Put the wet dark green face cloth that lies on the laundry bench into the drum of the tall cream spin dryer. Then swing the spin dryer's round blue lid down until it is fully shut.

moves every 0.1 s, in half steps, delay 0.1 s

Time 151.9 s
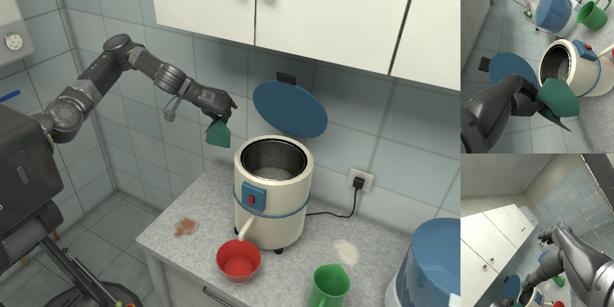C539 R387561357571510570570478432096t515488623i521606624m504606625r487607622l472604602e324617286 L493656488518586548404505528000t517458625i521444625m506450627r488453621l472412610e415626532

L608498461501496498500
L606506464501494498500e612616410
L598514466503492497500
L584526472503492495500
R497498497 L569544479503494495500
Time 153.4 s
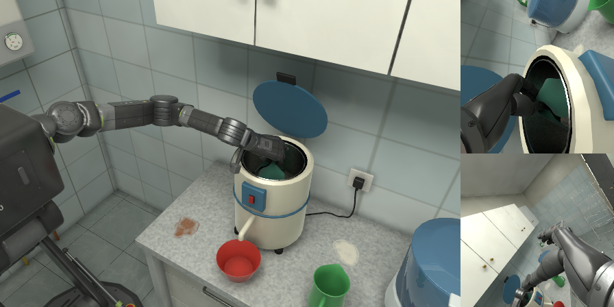C539 R388561357571510570570478432096t515488623i521606624m504606625r487607622l472604602e325617286 L530693479517584551402507521000t517458625i521444625m506450627r488453621l472412610e438661511

L500508500
hold
hold
hold
hold
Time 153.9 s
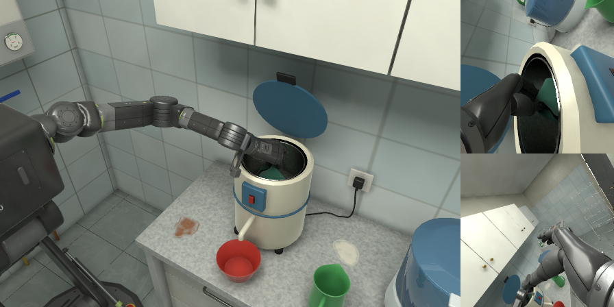C539 R388561357571510570570478432096t515488623i521606624m504606625r487607622l472604602e325617286 L530695479517584551403507521000t517458625i521444625m506450627r488453621l472412610e438662511

hold
L498496499
hold
L498496499
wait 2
Lt499486493i499496500r501493500l500493497
Lt495512500i499493500
Lt493523502i499488502r501493500
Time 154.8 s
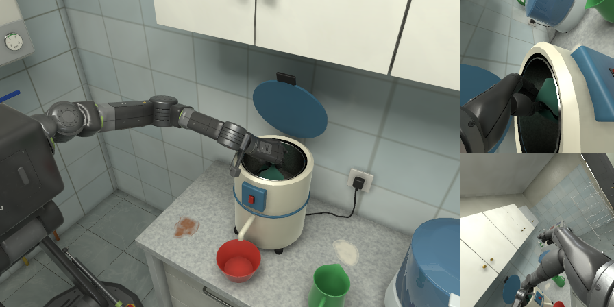C539 R388561357571510570570478432096t515488623i521606624m504606625r487607622l472604602e325617286 L530695479517584551403507521000t517458624i521442625m506450627r488450621l472410609e438661511

Lt492527502i499485503r501491501
Lt491528500i500485502r500490502
Lt494523498i500488501r500490502
Li500490500r500490501
Lt499508498i500490499r500490501
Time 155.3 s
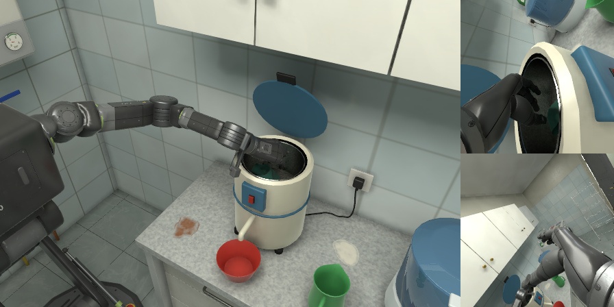C539 R388561357571510570570478432096t515488623i521606624m504606625r487607622l472604602e325617286 L530695479517584551403507521039t507496625i520421628m505463620r489437623l473409608e438661511

L498498499i500491499r500490501
Li501491498r499489500
Li501490498r499490500
Lr499490499
Lr500490499
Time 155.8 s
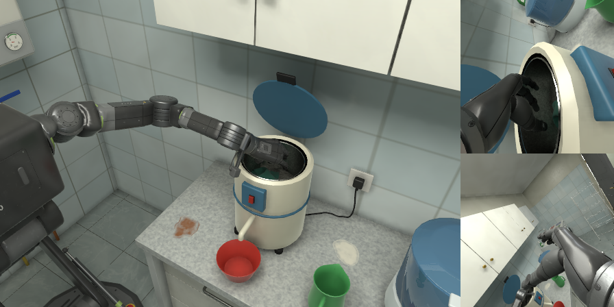C539 R388561357571510570570478432096t515488623i521606624m504606625r487607622l472604602e325617286 L530695479517584551403507521051t507501624i521407626m505463620r488420624l473408608e438661511

L499490498t508494501i500506500m499470507r500492498l500501500
L499480496t508500500i500501500m499442506r500489498l500496498
L496460495t507502500i500498500r499491499l499494498
L496438493m499469499l499494498
L494420493497498497500i500498500m500489498r500497500l499495498
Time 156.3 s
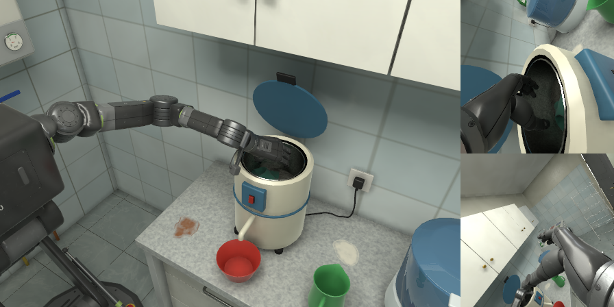C539 R388561357571510570570478432096t515488623i521606624m504606625r487607622l472604602e325617286 L530690479517584551402507521078t515500624i521405625m504410627r488405622l473407608e439660511

L492414492493494491500e505476503
L488420493492490486500t500501500l500498499
L486432496488486480500
L484444496487482475500
L483450499484480471500
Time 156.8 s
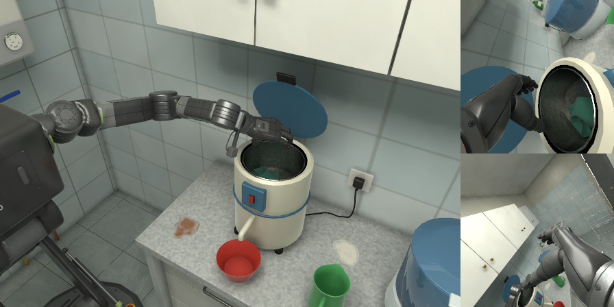C539 R388561357571510570570478432096t515488623i521606624m504606625r487607622l472604602e325617286 L527671478523586546403519513084t515503624i521404625m504404625r488404622l473405607e439655512

L482452497484480471500
L483454499484480471500
L482454497484480471500
L482454497484480471500
L484454496484480471500
